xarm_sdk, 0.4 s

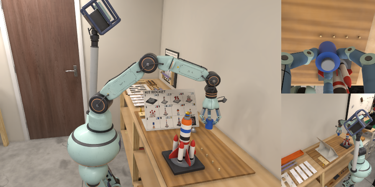R 588 -234 1089, 8 -4 -100, -47 -88 0, 34, tips 0 -26 145, 21 13 145, -21 12 145. Base. Camera -27 -1071 1595, 22 91 -34, 97 -23 2
arm.set_servo_cartesian([587.6, -233.6, 1089.4, -179.7, -5.1, -27.8])
arm.set_gripper_position(202)
arm.move_thumb(0.0, -25.9, 144.9)
arm.move_index(21.0, 12.6, 144.8)
arm.move_middle(-21.0, 12.3, 145.0)
base.move(0.0, 0.0, 0.0)

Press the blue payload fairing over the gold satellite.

arm.set_servo_cartesian([519.4, -251.9, 1181.2, -179.5, -4.0, -28.5])
arm.set_gripper_position(114)
arm.move_thumb(0.0, 1.4, 129.7)
arm.move_index(-13.0, -7.6, 120.6)
arm.move_middle(12.5, -7.6, 120.5)
base.move(0.0, 0.1, 0.0)
